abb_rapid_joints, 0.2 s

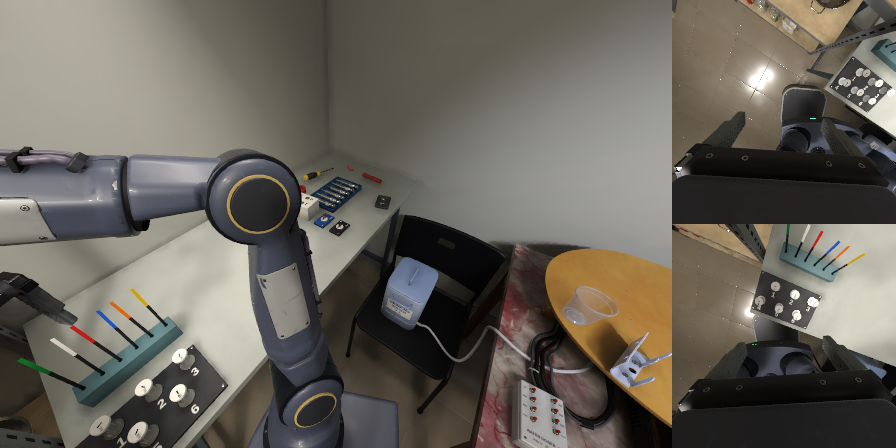R joints -33 11 5 76 -17 105 36, 362 -106 1197, 0 0 -100, 0 -100 0, 110. L joints -17 7 4 64 -21 115 13, 375 242 1245, 0 0 -100, 0 -100 0, 110. Torso joints 466. Base. Head -80 41. Camera -14 -83 1488, 13 -74 -66, -99 -17 0
T_ROB_R: MoveAbsJ [-33.1,11.3,5.1,76.0,-17.2,104.9,35.5], vmax, fine, tool0;
T_ROB_R: g_MoveTo 110.0;
T_ROB_L: MoveAbsJ [-17.2,6.8,4.0,63.9,-21.2,115.3,13.1], vmax, fine, tool0;
T_ROB_L: g_MoveTo 110.0;
Set_torso [465.8];
Set_base [0.0,0.0,0.0];
Set_head [-80.2,41.3];

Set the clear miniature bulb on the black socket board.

Set_base [-0.2,-9.3,0.1];
